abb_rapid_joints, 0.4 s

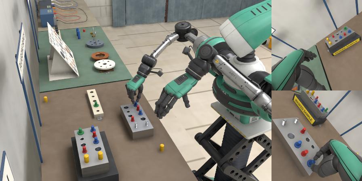R joints 44 98 -49 130 74 -41 22, 424 -308 81, 2 1 -100, 94 34 2, 5, tips 15 31 125, 16 58 126, 6 45 63, -10 43 56, -22 42 51. L joints 117 51 -76 116 82 -96 63, 458 137 331, 0 0 -100, -100 0 0, 96, tips 15 12 123, 21 -106 124, 4 -106 125, -13 -107 122, -28 -104 102. Torso joints 259. Base. Camera 869 822 880, -31 -80 -52, -93 37 0
T_ROB_R: MoveAbsJ [43.7,98.1,-48.5,129.6,74.3,-41.0,22.0], vmax, fine, tool0;
T_ROB_R: g_MoveTo 5.4;
T_ROB_R: Set_thumb [15.0,31.0,124.5];
T_ROB_R: Set_index [16.0,58.1,126.1];
T_ROB_R: Set_middle [6.3,44.7,63.2];
T_ROB_R: Set_ring [-10.0,43.1,55.7];
T_ROB_R: Set_little [-21.9,41.8,51.1];
T_ROB_L: MoveAbsJ [117.0,50.9,-75.6,115.6,81.6,-95.9,63.0], vmax, fine, tool0;
T_ROB_L: g_MoveTo 96.0;
T_ROB_L: Set_thumb [15.1,12.0,123.1];
T_ROB_L: Set_index [21.1,-105.7,124.2];
T_ROB_L: Set_middle [4.0,-106.2,125.3];
T_ROB_L: Set_ring [-12.5,-106.9,121.6];
T_ROB_L: Set_little [-28.1,-104.4,102.2];
Set_torso [258.8];
Set_base [0.0,0.0,0.0];

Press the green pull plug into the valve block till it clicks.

T_ROB_R: MoveAbsJ [46.7,87.5,-42.5,114.3,82.4,-51.1,8.1], vmax, fine, tool0;
T_ROB_R: g_MoveTo 13.4;
T_ROB_R: Set_thumb [15.0,26.6,124.5];
T_ROB_R: Set_index [15.0,65.8,125.6];
T_ROB_R: Set_middle [6.3,43.0,69.0];
T_ROB_R: Set_ring [-9.9,41.0,61.3];
T_ROB_R: Set_little [-21.4,40.7,55.2];
T_ROB_L: MoveAbsJ [117.0,50.9,-75.6,115.5,81.5,-95.9,63.0], vmax, fine, tool0;
